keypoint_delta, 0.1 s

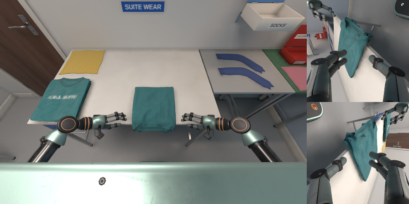R 182 597 246, -76 57 30, -53 -82 21, 53, tips 0 -36 145, 12 35 146, -12 35 146. L -176 594 249, 76 57 31, -53 82 -22, 52, tips 0 35 145, 12 -34 147, -12 -34 147. Base. Head 0 58. Camera 1475, 0 85 53, 100 0 0

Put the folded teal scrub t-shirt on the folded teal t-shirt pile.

R500524500502503499497496501t500500501i500500500m500500500 L500524500497503499502496501t500500500m500500500 B500500500
